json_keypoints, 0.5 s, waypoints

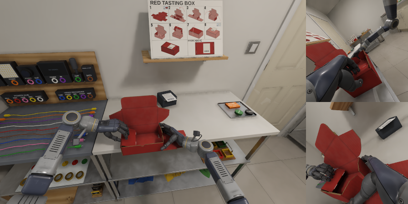R 538 -89 864, -2 99 -15, 100 3 5, 96, tips 15 -27 114, 21 123 113, 4 122 114, -12 118 115, -27 115 94. L 524 94 895, 1 -45 -89, -2 89 -45, 23, tips 15 -27 124, 21 -65 125, 4 -66 125, -12 -66 122, -28 -68 109. Base. Head -7 36. Camera 117 -9 1397, 81 -10 -58, -12 -99 0
{"right": {"points": [539.7, -207.6, 881.7, 479.6, -90.4, 860.8, 595.4, -87.4, 867.0], "thumb": [14.9, -26.9, 114.1], "index": [21.3, 123.1, 113.0], "middle": [4.0, 122.4, 114.3], "ring": [-12.3, 118.3, 114.8], "little": [-27.4, 115.0, 94.2]}, "left": {"points": [522.8, 148.3, 1001.7, 523.2, 113.3, 884.9, 524.1, 74.9, 904.4], "thumb": [14.8, -27.5, 124.4], "index": [21.0, -65.2, 125.2], "middle": [4.2, -65.9, 125.2], "ring": [-12.3, -65.9, 121.7], "little": [-27.5, -67.9, 109.3]}, "base": [0.0, 0.0, 0.000], "head": [-0.120, 0.621]}

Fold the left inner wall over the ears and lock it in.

{"right": {"points": [539.6, -206.0, 863.6, 478.4, -88.1, 852.7, 594.4, -84.8, 855.0], "thumb": [15.2, -28.4, 113.1], "index": [21.1, 121.6, 113.6], "middle": [4.0, 123.0, 114.3], "ring": [-12.3, 117.8, 115.0], "little": [-28.4, 114.4, 94.9]}, "left": {"points": [525.2, 101.8, 984.9, 524.3, 109.5, 863.4, 525.1, 69.1, 867.6], "thumb": [14.9, -29.6, 124.5], "index": [21.5, -65.5, 125.5], "middle": [3.7, -65.5, 125.7], "little": [-27.4, -67.5, 109.3]}, "base": [0.0, -0.1, 0.000]}
